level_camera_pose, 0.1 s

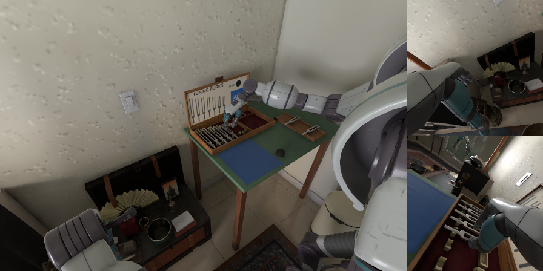R 127 681 967, -14 99 -6, -87 -15 -47, 12, tips 22 36 153, 23 82 155, 9 56 79. L -323 587 263, 0 100 0, 73 0 -68, 119, tips 21 13 152, 30 -130 154, 6 -130 154. Base. Camera 748, -3 61 79, 100 5 0
R532670492486599494413485453012t500500500i500500500m500500500 L419647316500600500573500432119t500500500i500500500m500500500 B500500500

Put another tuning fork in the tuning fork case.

R539667492487599495409486461012t499499500m500499507
